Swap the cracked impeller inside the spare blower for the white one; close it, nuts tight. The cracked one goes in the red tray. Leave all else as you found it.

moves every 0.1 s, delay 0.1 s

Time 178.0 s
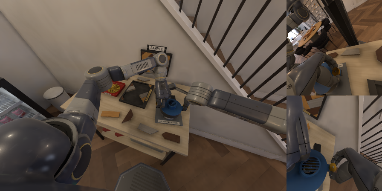C547 R561611330500600500545500589027t514525624i524567625m506566625r490543556l478542551e616555262 L522611335500600499468501595027t516475625i525434626m506432625r490458556l478459551e446565331 E520547

R500500498499452500500m500501500e520493463 L499499499500452500500i500497500m500499500r500500501e453502491
R500499499500455500500e512476470 L499499498500456500500t500501500i499498500r500502503l500501504
R501498499501461500500e506480480 L499499499500461500500t499500500r500501506l500501503
R501499500501463500500t501500500i500501500m500502500r500498504l501498502 L499500500500463500500r500501504l500502505
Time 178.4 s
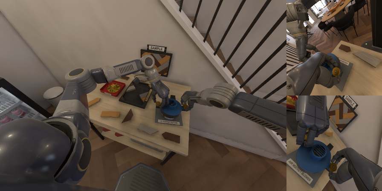C547 R561611330501600499480501598029t514524624i524568625m506567625r490543556l478542551e622548250 L522611335500600499416500554031t516477625i524430626m506430625r490459559l478459553e428564327 E520547

R501499501500464501500l501498503e505521495 L499499500500464500500l501501504e476486491
R501500500500464501500l500499502e502522502 L500500499500464500500r500500502l501501504e480471490
R500500499501464500500m501501500r500499505l500499505 L500499499500464500500i500500499r500500502
R499499499501465500500 L500499498500466500500r500500502e496460493
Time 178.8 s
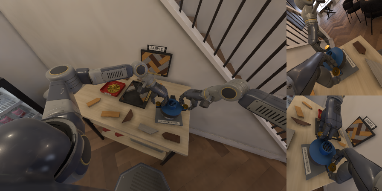C547 R561611331500600499438500578030t514524624i524569625m506569625r490541559l479540554e624555248 L522611335500600499400500509031t515477625i524430626m506430625r490460562l479461558e421557323 E520547

R499499499500467500500r500499504 L500499498500467500500r500500502e503468496
R500500499500467499500r500500502l500500502 L499500499500467500500r500500502e505484499
R500500499500465499500r500500502 L500500499500465500500e507505505
R499500500500463500500 L500500499500463500500e513523511
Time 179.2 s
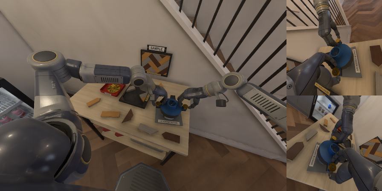C547 R561611331500600500405500532030t515524624i524569625m507570625r490540564l478539558e619565258 L522611335499600499411499454031t515477625i524430625m506430625r490460565l479461559e422545322 E520547

R499499500500462500500r500500501l501500501 L500499500500461500500e520531515
R500500499500456499500 L500499500500456500500
R500500499500451499500t500502500i500499500m500497500 L500499500500450500500t500496500i500501500m500502500
R500500499500454500500t500504500i500496500m500495500e465494537 L500499500501453501500t500494500i500504500m500505500
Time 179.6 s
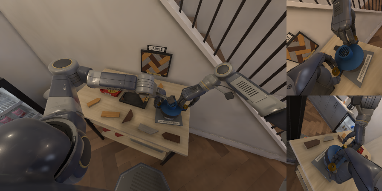C547 R561611331500600500402500479030t515524624i524569625m507570625r490540566l479539559e612566268 L522611335500600499446499416031t515477625i524430625m506430625r490460566l479461559e430553327 E520547

R500499499500462499500t500504500m500495500 L500499499500461501500t500494500
R500499498500477499500t500504500i500496500m500495500 L500499499500476501500t501499499i500504500m500505500
Ri499500500m500498499 L500500499i500504500m500505500
R500500499t500509498i499498499m500497498r500500498l500500498 Lm500500499
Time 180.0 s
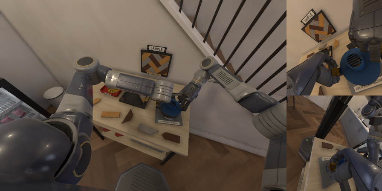C547 R561611330500600500427500431024t515526625i524566625m507565626r490540566l479539560e600564280 L522611335501600499499499400025t514474625i524434625m506435626r490460566l479461559e446554331 E520547

Rt500514496i499496499m499494497r500500497 Lt500499500i500504500m500499499
R499500499500511500500t500512497r500500497l501500497 L500500498500512500500t500496500i499500500m500503499e487495498
R499499499501526500500t500508497i500497499m500495498r500500497e520501483 L500500499500526500500t501491498i499502499m500507498r500500498l500500498
R499499499501540500500t500509497r500500497l501501497 L499499499500539500500t501489498i499504499r500500497l501500497
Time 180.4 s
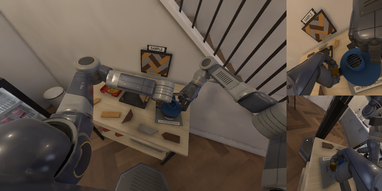C547 R561611330500600500420500439022t515528624i523566625m506565625r490540563l479539557e604563277 L522611335500600499488499401023t515474624i524436625m506436625r490460566l479461559e441552329 E520547

R499500499500548500500t500508498r500500497 L499499499500548499500t500488497i499505498m500506498r500500497e448508487
R499499499500547500500r500500497l500500498 L499500499500548499500t499487497i499506498m500507498r500500497l501499497e455493484
R500499499500543500500r500501497l500500498 L499500499500543500500m499508497r500500497e469478485
R500499499501540501500i499499500m500496499l500500498 L499500499500539500500l500500498e481472487
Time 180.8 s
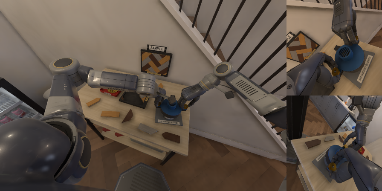C547 R561611330501600500400501502023t515527624i524565624m507565625r490540559l479540554e617564261 L522611335499600499429499430022t516473624i523437625m507436625r490460561l479460555e424548324 E520547

R500499499501537501500 L499499500499537499500r500499497l500500498e485488491
R499499500500535500500i500498500r499501498l500501499 L499499500499535499500l500500498
R499499500500535500500e508476482 L499499500500534499500e495517501
R499499500501535500500e505466485 L499499500500535499500t498487496r500499498l500499498e500535505
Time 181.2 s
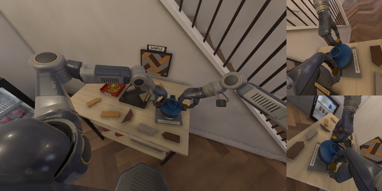C547 R561611331501600500416501555023t514528624i524566625m507566625r490541557l479541552e623558251 L522611335499600499403499477021t516473624i523437625m506436625r490459558l479460553e420548322 E520547

R499499499501535501500m499495498r500502499l500501499 L499499500500535499500
R499500500500535501500 L499500500499535499500
R499500499500535500500e496482503 L500500500500535500500r499499499l500499499e522519510
R499500499500535500500e498505508 L500499500500536500500
